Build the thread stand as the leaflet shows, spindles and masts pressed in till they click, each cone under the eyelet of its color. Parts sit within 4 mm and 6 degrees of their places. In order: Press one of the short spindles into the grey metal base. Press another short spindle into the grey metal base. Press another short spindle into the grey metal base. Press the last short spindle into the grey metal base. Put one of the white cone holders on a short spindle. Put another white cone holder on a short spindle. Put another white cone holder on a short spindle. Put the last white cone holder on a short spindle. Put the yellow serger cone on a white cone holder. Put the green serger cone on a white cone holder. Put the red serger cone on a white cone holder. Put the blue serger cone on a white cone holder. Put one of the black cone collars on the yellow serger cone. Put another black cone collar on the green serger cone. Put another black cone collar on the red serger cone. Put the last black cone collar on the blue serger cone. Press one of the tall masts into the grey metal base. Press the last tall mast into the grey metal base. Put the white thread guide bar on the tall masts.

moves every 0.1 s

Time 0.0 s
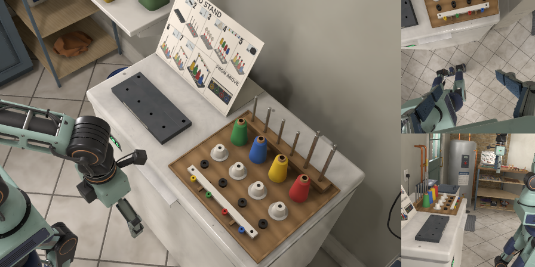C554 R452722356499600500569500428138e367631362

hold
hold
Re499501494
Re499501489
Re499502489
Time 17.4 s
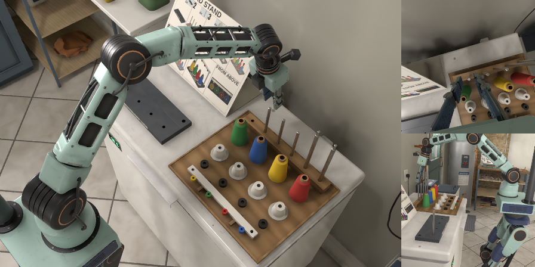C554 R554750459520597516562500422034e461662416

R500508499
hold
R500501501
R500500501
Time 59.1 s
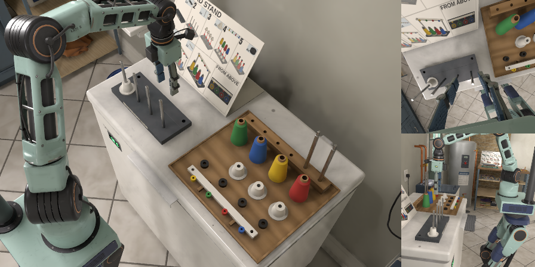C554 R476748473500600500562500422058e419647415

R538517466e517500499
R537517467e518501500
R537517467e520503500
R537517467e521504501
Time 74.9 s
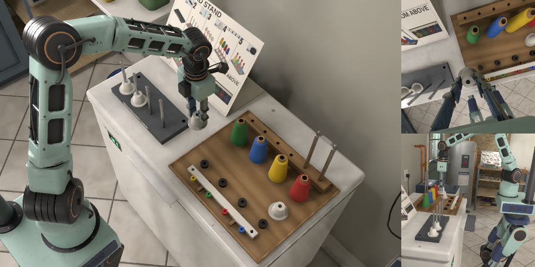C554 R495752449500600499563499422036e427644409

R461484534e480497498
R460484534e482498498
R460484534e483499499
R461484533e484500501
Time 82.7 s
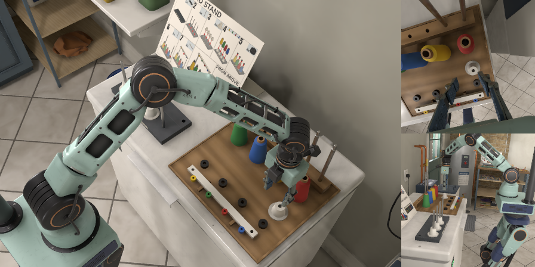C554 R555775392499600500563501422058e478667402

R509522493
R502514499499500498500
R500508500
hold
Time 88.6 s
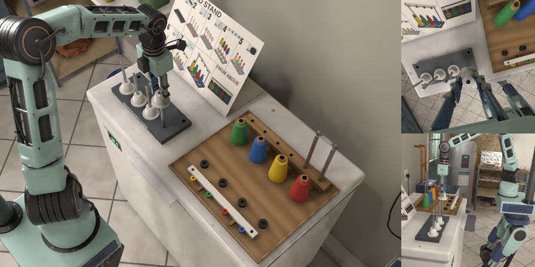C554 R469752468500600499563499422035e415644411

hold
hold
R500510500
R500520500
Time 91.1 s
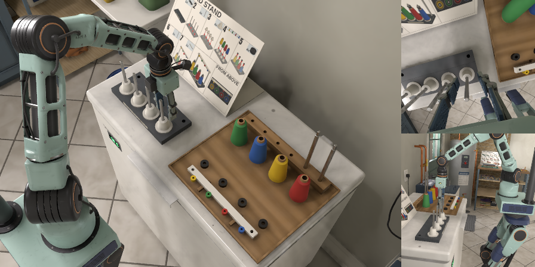C554 R474770469501600499563499422053e419651421

R548485502e522509508
R551491500e525512511
R552494498501500499500e528512509
R552494495501500498506e528511505
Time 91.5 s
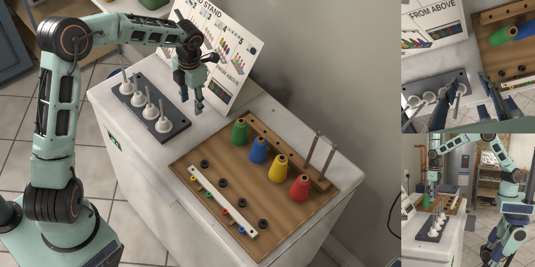C554 R495765469501600500563499422058e431656425

R551494491501500498500e528510502
R549494488502500498500e528509500
R550494484e528508497
R548494480502500498500e528507495
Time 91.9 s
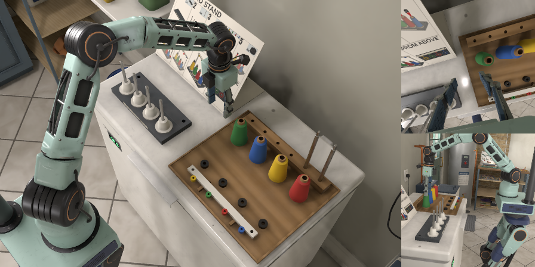C554 R517763464502600501563499422064e443661425

R546494476e526505492
R543494473501500498500e525505491
R542493470501500498500e524504489
R540493466502500498500e523503487
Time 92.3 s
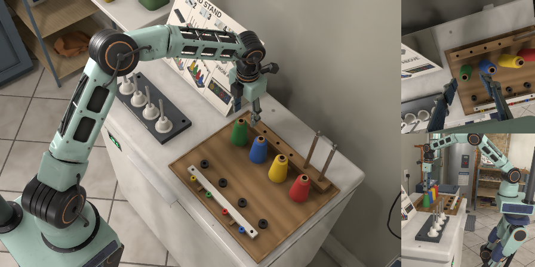C554 R537760452505600503563500422064e455663421

R536494464e522501485
R534494461501500498500e521500484
R531494460e520501484
R529495459e519502484
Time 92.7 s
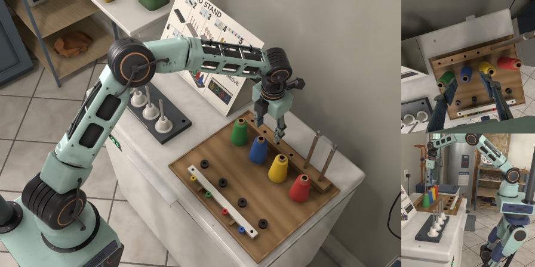C554 R550758438506600505563500422064e465664414

R524501462
R519508468
R511515481
R505518491
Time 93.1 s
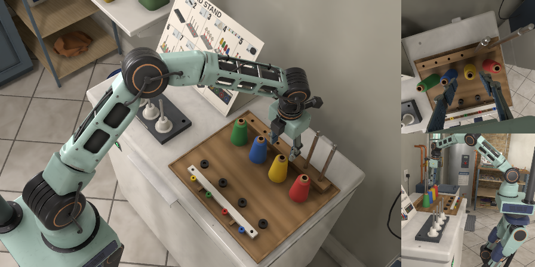C554 R560759423506600505563500422064e472666409

R501515497
R500507500
hold
R500501500
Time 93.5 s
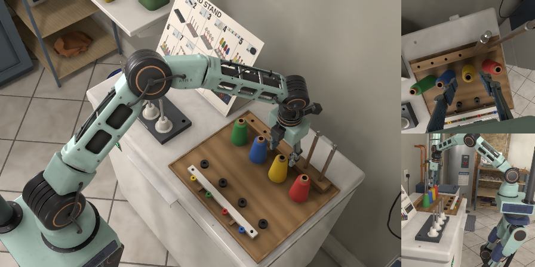C554 R560764421507600505563500422064e473667409

hold
hold
hold
R500506500
R500512500
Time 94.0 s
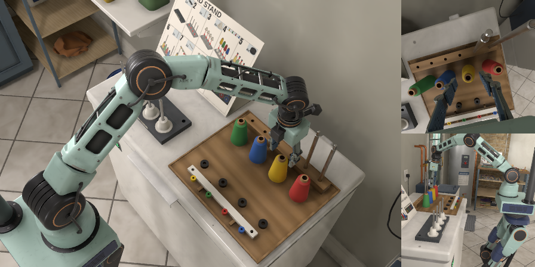C554 R560766421507600505563500422064e473667409

R500518500
R500520500500500500489
R500517500
R500511501501500499470
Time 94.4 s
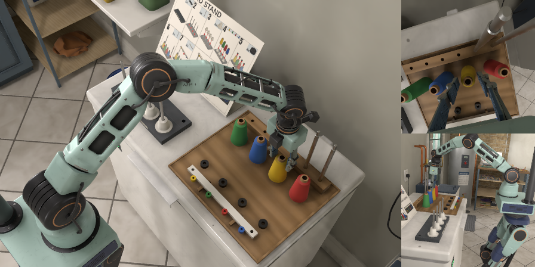C554 R560773421507600505563500422051e475670410

R500506500
R500503499500500500500
hold
hold
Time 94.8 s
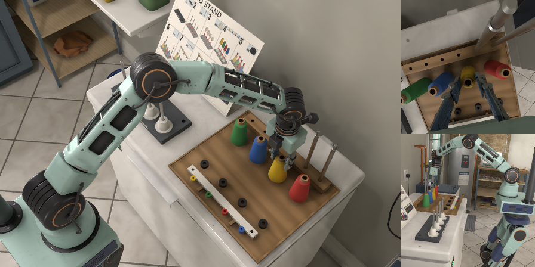C554 R560774421507600506563500422040e475670410

R500491500499500500490
R500479500
R499462501e490487498
R496451503e487484497
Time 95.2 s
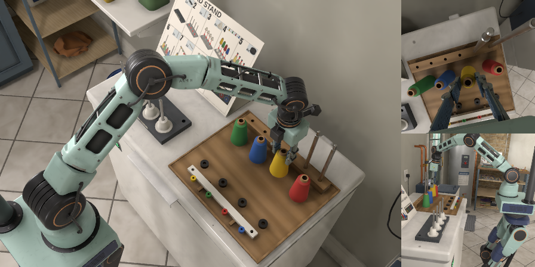C554 R560763422507600505563500422040e473667409

R491446507e483481496
R486449509e481480496
R479453515e477480498
R471459520
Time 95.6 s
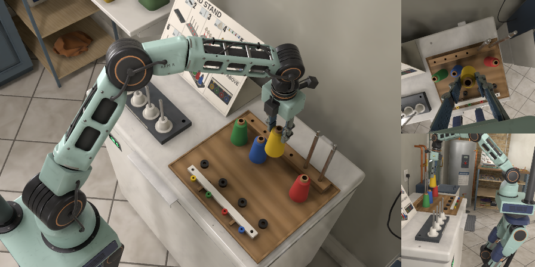C554 R554743426507600505563500422040e464658408

R464471525
R459481529
R456489531
R455493531
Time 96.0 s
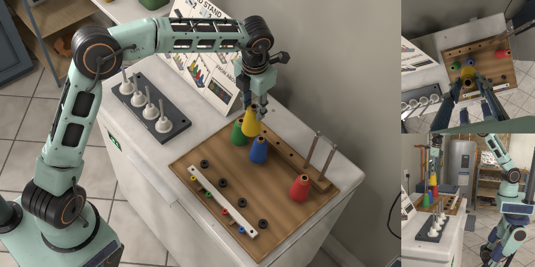C554 R534734440508600505563499422040e449650408

R456495531
R455495532e470491501
R455495532e472492501
R455495531e474493499
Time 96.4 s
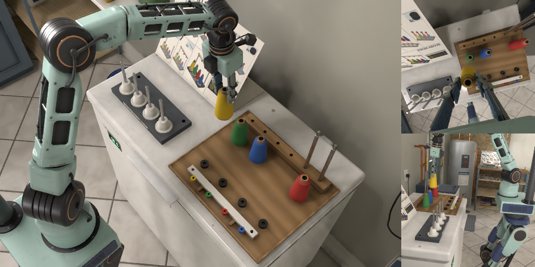C554 R515731453508600505563499422040e436645408

R456495531e477494499
R455496531e478496499
R455496531e480497499
R455495531e481498500
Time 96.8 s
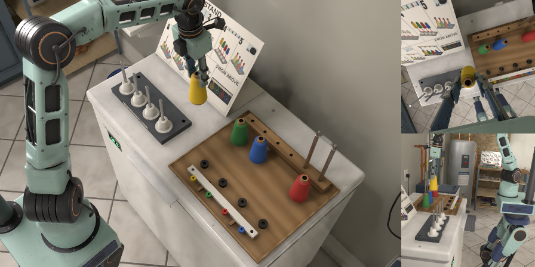C554 R495730467507600505563499422040e426643408

R455495531e481499502
R455496532
R455496532
R455495532
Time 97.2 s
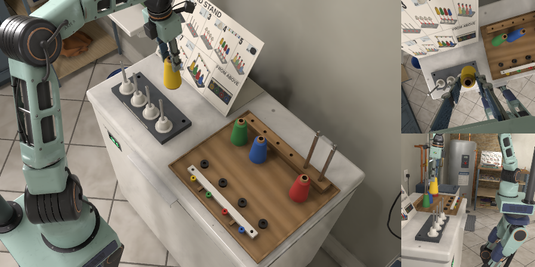C554 R475728481507600504563499422040e418643409

R455495530
R455495531
R454495532
R455496531e483511513
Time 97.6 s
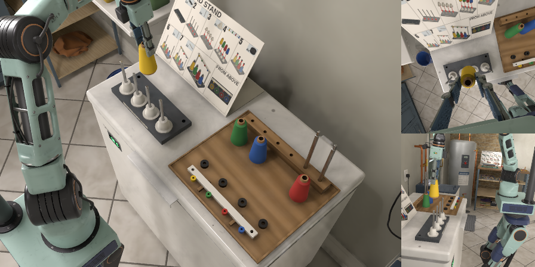C554 R458726493507600504563499422040e412646413

R455496531e483513515
R455496531e485514516
R460501528
R466508524
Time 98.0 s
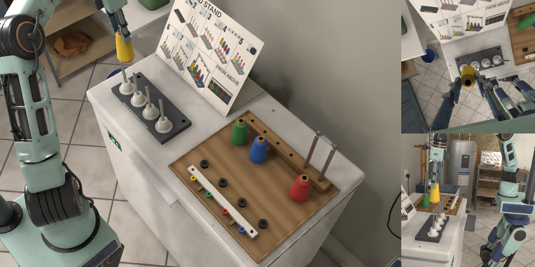C554 R438725507508600504563498422040e405652420

R479516515
R490519508
R497514502
R500507500
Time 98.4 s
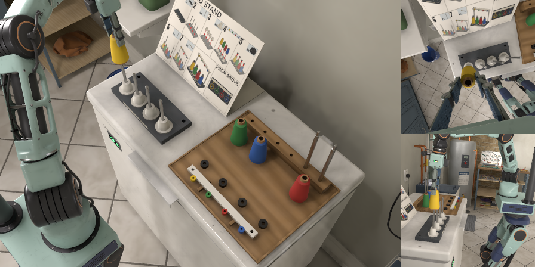C554 R433732510507600504563499422040e403655424

R500502500
R501501500
hold
hold
hold
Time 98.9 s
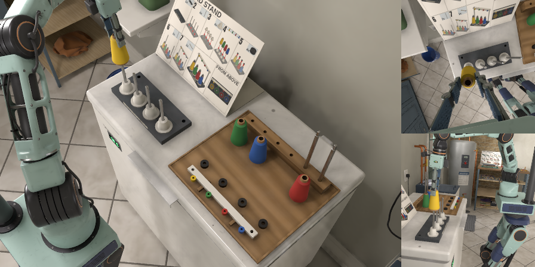C554 R434733510507600504563499422040e403655424

R500501500
R500503501
R500509501
R500516501
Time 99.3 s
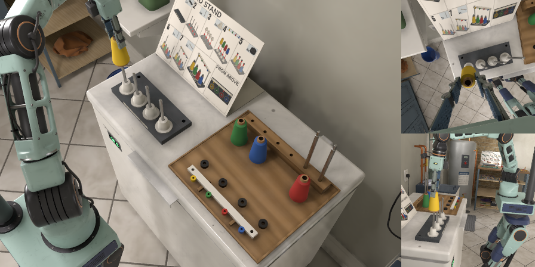C554 R434736511507600504563499422040e403656424

R500525500
R500531500
R500536500
R500535500
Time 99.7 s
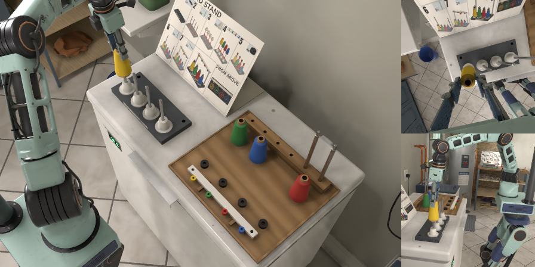C554 R434750511507600504563499422040e402658427

R500535500e494510508
R500535500
R499533500
R500529500
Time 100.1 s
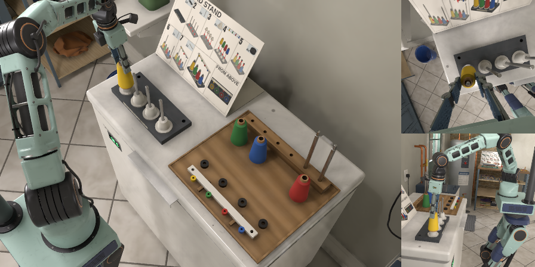C554 R434765511507600504563499422040e400663431

R500520500
R500513500
R500506500
R500503500
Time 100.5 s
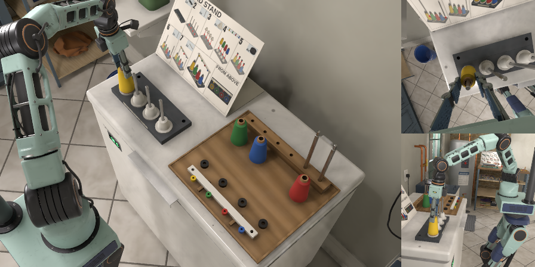C554 R434769511507600505563499422040e400665432

hold
hold
R500501500500500500517
R500500500
hold
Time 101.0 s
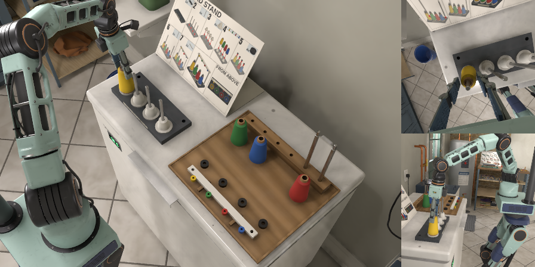C554 R434769511507600505563499422055e400665432

R500497500
R500489500
R501479500
R504467498
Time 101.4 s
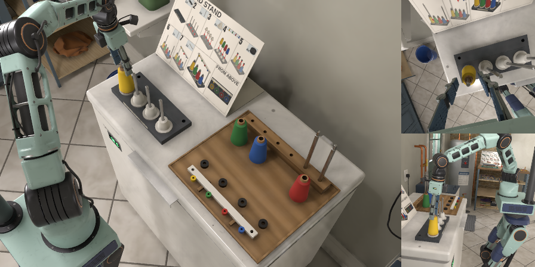C554 R434763511507600505563499422057e400663430

R508461495
R520465489
R531474483
R541487477e513488490
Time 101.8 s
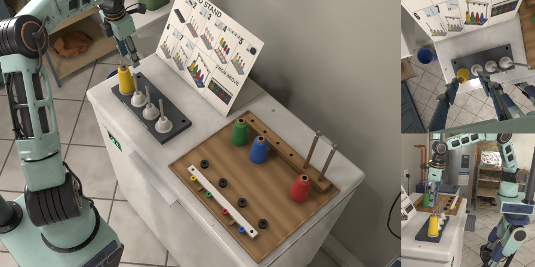C554 R444749505507600505563500422057e405656425

R544496475
R546502475
R547503475500501500507
R547504474
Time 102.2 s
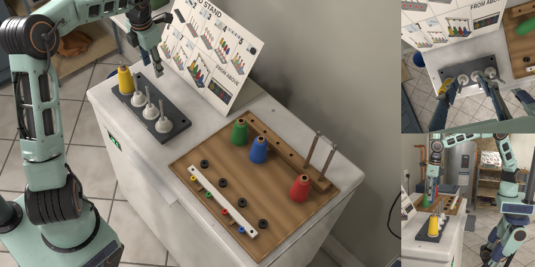C554 R464750494506600505562500422060e412652421

R546503475
R546503474
R547504474
R546504475e519501500
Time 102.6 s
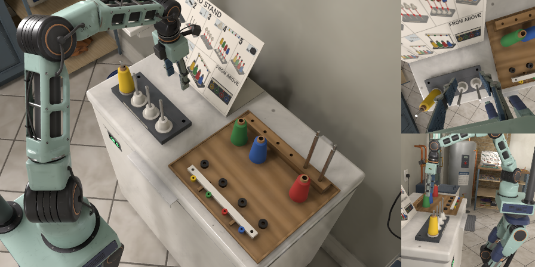C554 R482751484506600505562500422064e422650419

R546503475e519503501
R545503475
R547504474
R546504475
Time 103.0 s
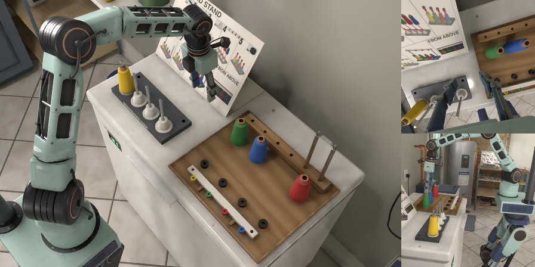C554 R502753473506600505562500422064e432652420

R545504475
R546504474
R545505475
R540509478
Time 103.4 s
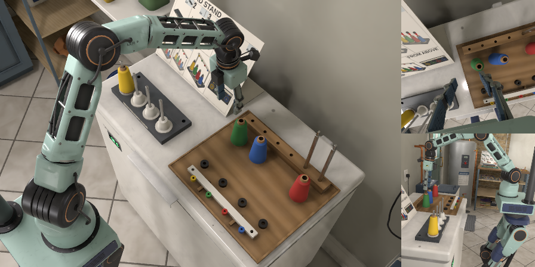C554 R524755460506600505562500422064e445655419

R534515481e522513503
R521520488
R509520495
R503514498
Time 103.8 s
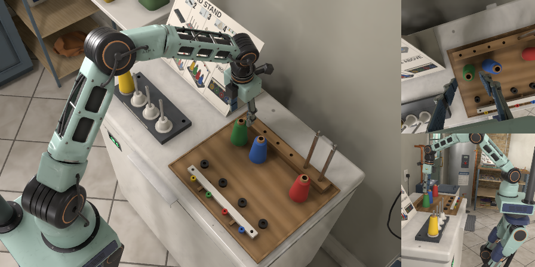C554 R532762456506600505562500422064e452661420

R501507499
R500503500
hold
hold
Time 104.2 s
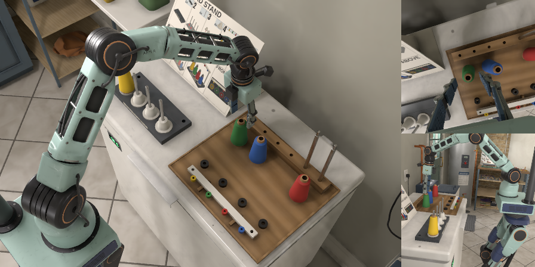C554 R532764456507600505562500422064e453661421

hold
R499506501
R499512501
R500518501
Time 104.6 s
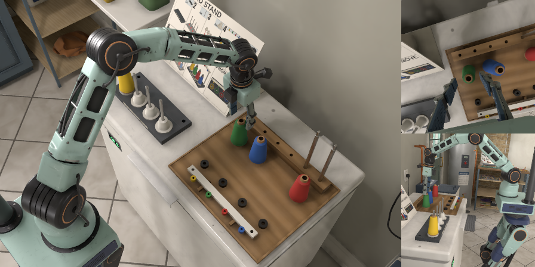C554 R532767456507600505562500422064e453662421

R500520500500499500489
R500517500
R500512500500500500470
R500506500
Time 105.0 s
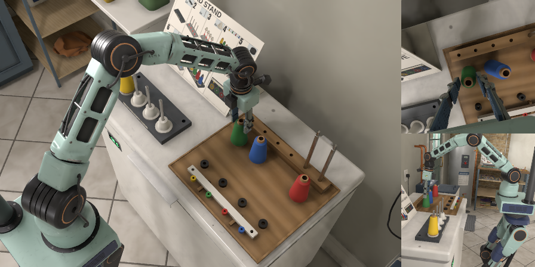C554 R532774456506600505563500422042e455665423

hold
hold
hold
R500491500500500500490
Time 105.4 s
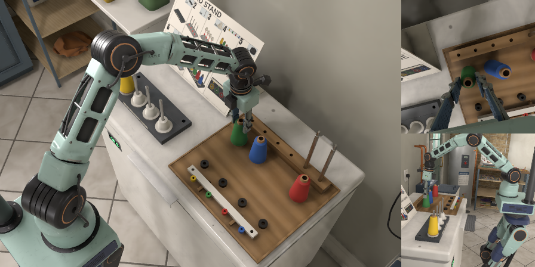C554 R532774456506600505563500422040e455665423

R499480501
R494466506
R486459513e482486497
R476462522e476487500
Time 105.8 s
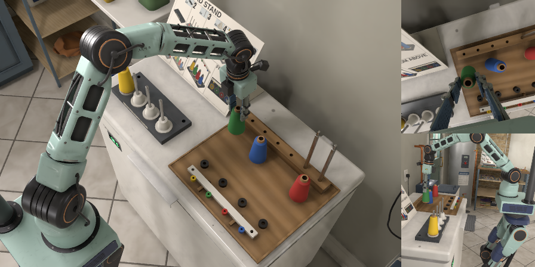C554 R528760460507600505563500422040e450660421

R469469528e475489501
R465476529e475491502
R461478530
R459480528
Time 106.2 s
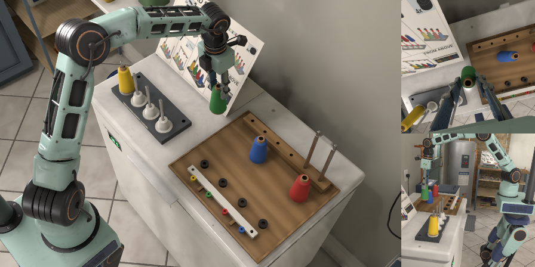C554 R512749473507600505563500422040e439655421

R459480527
R458481525
R457481523
R456481521
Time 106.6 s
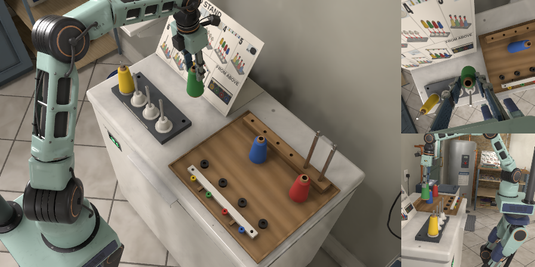C554 R493741484507600505563499422040e429652420

R455480520
R454480518e476495495
R453480515
R452480514
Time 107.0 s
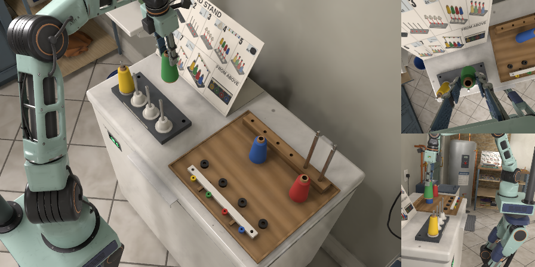C554 R473732491507600505563499422040e418649418

R453480512
R451481510
R453485508
R460495506
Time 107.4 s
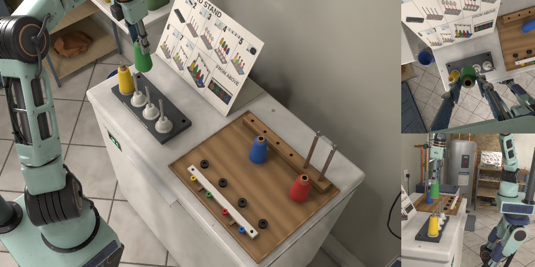C554 R455725495507600505563499422040e410646413

R468506505
R481516503
R492520501
R498514500
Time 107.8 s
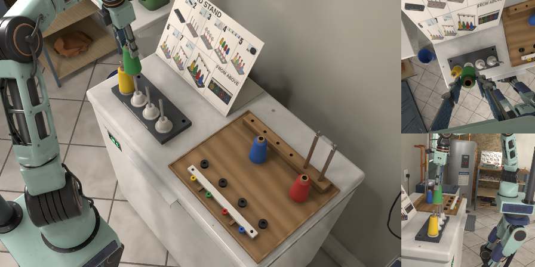C554 R445731496507600505563499422040e407646413

R500507499
R500502500
R500501500
hold
